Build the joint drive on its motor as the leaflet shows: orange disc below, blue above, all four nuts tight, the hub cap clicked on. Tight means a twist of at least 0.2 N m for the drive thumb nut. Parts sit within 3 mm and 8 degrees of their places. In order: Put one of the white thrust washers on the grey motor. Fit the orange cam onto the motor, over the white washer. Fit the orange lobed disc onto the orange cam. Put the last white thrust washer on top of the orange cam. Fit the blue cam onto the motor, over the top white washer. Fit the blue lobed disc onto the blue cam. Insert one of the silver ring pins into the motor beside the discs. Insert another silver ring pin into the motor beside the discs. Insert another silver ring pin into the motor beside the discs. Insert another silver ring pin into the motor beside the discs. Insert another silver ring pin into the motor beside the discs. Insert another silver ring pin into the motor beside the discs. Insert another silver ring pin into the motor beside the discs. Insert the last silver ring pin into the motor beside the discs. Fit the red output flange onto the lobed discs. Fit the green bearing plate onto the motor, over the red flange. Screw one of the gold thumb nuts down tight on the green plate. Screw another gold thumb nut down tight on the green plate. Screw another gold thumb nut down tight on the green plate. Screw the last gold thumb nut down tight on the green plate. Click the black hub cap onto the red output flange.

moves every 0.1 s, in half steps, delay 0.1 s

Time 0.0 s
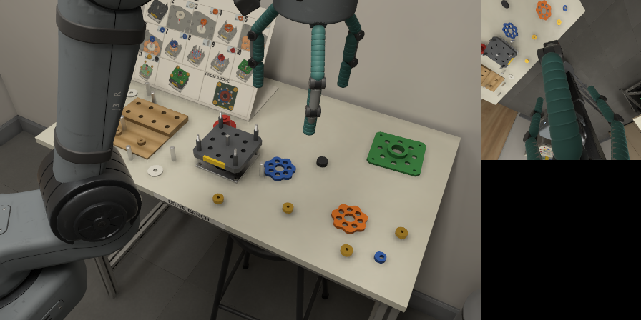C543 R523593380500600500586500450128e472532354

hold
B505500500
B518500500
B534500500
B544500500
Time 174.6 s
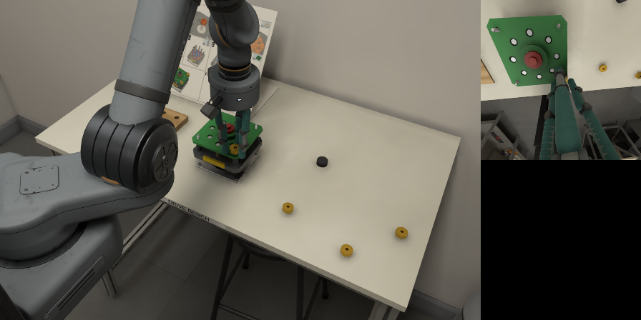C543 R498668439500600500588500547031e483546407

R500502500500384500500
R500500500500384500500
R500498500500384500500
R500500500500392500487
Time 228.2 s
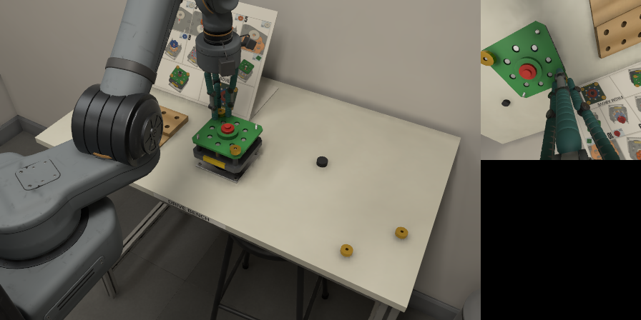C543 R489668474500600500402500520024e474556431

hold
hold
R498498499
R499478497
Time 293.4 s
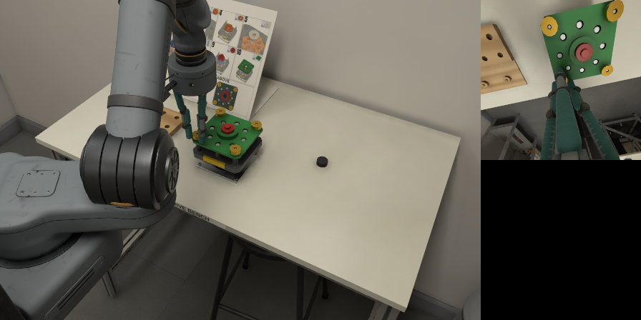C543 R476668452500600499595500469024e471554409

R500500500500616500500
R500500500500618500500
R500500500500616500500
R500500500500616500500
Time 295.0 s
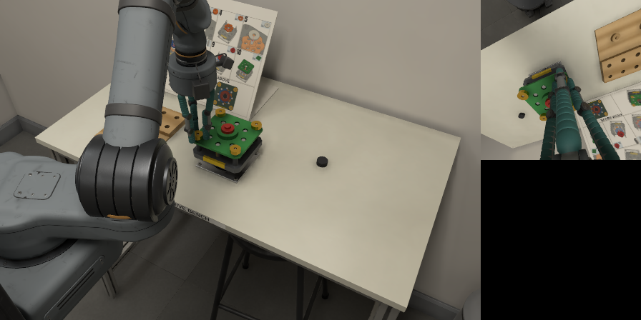C543 R476668452500600500402500520024e471556407

hold
hold
R500498500500500500510
R500498500500500500507
hold
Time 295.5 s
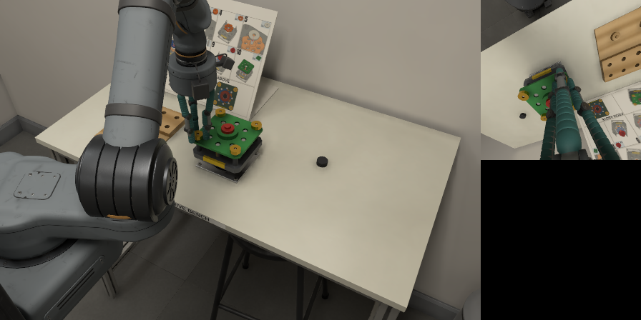C543 R476668452500600500402500520028e471556407

hold
R500502500500492500500
R500502500500452500500e500504496
R500500500500408500500
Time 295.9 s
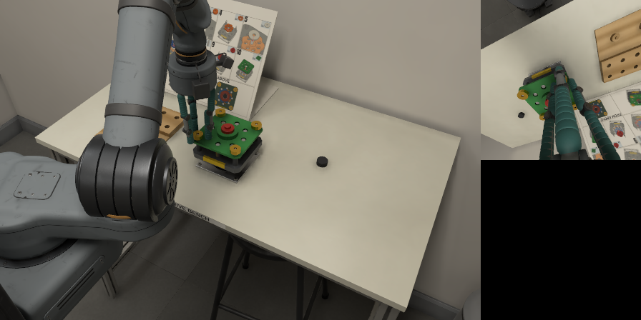C543 R476668452500600500400500505031e471556406

R500500500500388500500
R499500502500384500500
R500502500500384500500
R500500500500384500500
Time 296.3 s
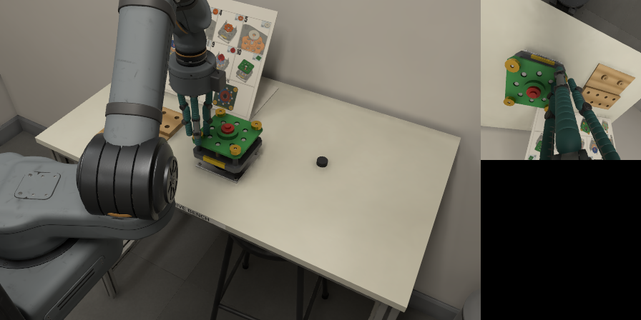C543 R476668452500600500431500428031e471555407

R501500498500384500500
R500500500500384500500
R500500500500384500500e501502503
R500500500500384500500
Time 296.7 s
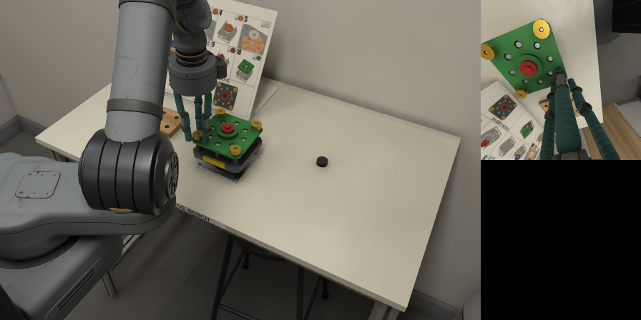C543 R476668452500600500521500402031e471555408

R500500500500384500500
R500500500500384500500
R500500500500384500500
R501500498500384500500
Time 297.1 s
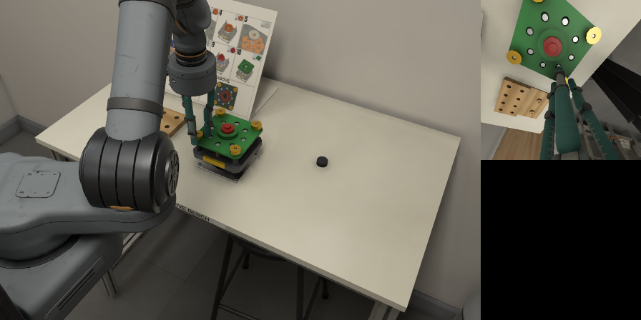C543 R476668452500600500583500444031e471554409

R500500500500384500500e500500500
R499500502500384500500
R500500500500384500500
R500500500500384500500
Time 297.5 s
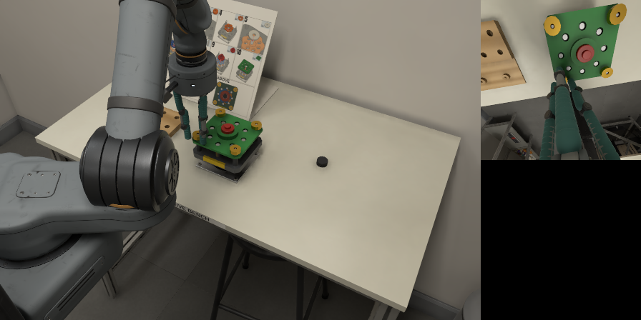C543 R476668452500600500592500538031e471553409

R500500500500384500500
R500500500500384500500
R500500500500384500500e501504503
R500502500498384499500
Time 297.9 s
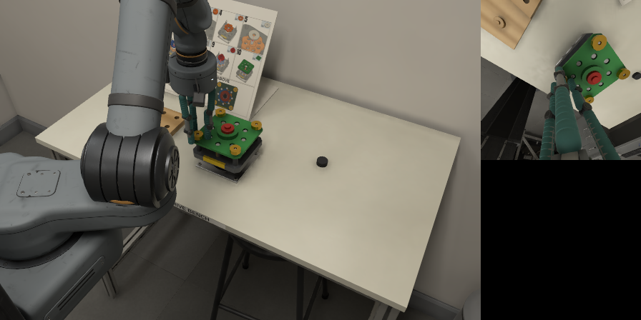C543 R476668452499600500530501595031e471553410

R500502500501384498500
R500500500500392500487
R500500500500432500500
R500500500
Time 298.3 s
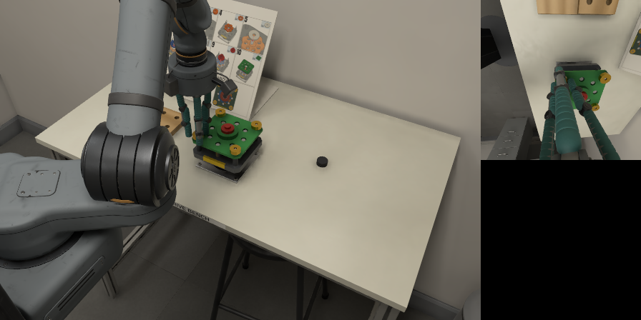C543 R476668452500600500469500595027e471553410

hold
hold
R500500500500500500500
R500500500500508500500
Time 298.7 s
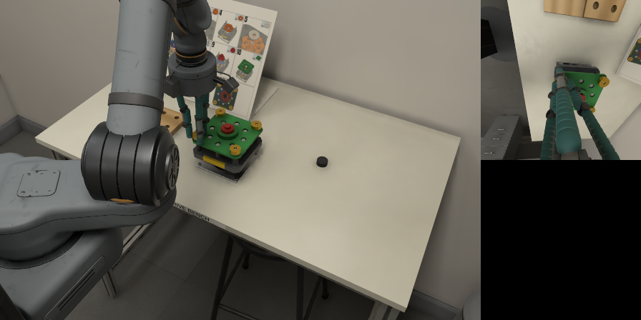C543 R476668452500600500468500595024e471553410

R500500500500548500500
R500500500500592500500
R500500500500612500500e500504496
R500500500500616500500
